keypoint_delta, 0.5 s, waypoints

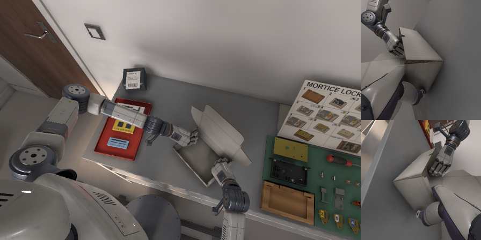R 162 916 186, 40 85 35, -66 0 75, 8, tips 16 40 121, 21 62 124, 4 62 124, -13 62 121, -27 63 109. L 15 919 355, 51 73 46, -67 1 74, 4, tips 15 -40 122, 20 -58 124, 4 -59 125, -12 -59 121, -27 -59 109. Base. Camera 946, -3 90 44, 100 4 0

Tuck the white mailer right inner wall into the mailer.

R500495501496501506505501495t503521491i500489497m500492498r501496499l500497500 L499509501506496498500496504t505473487i500513494m501507496r500504499l500501500 B500499500
